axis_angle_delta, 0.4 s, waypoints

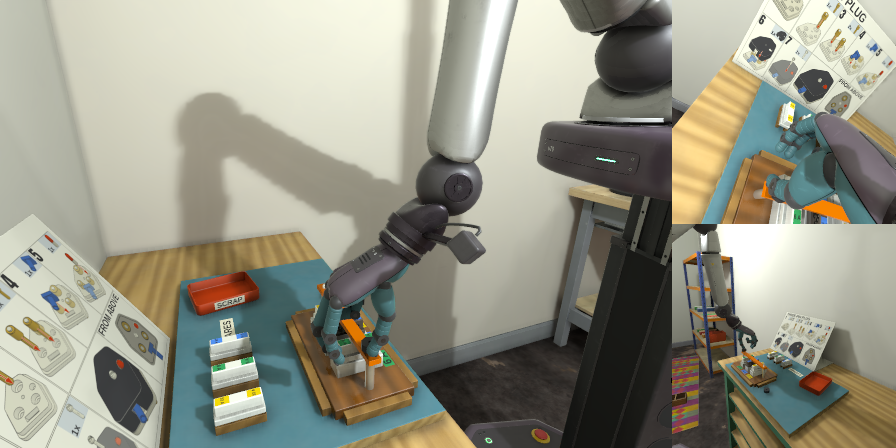R 509 164 874, 1 0 -100, 99 10 1, 30, tips 18 27 124, 24 72 126, 7 72 126, -10 40 66, -21 39 60. Camera 566 554 1180, -8 -94 -33, -100 9 -1

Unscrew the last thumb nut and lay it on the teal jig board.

position: -1.3 -1.8 -0.1; rotation: -0.24 0.92 -0.32 0.1; gripper: 3.9; thumb: -0.6 -0.9 0.1; ring: 0.0 0.0 0.0; little: 0.0 0.0 0.0
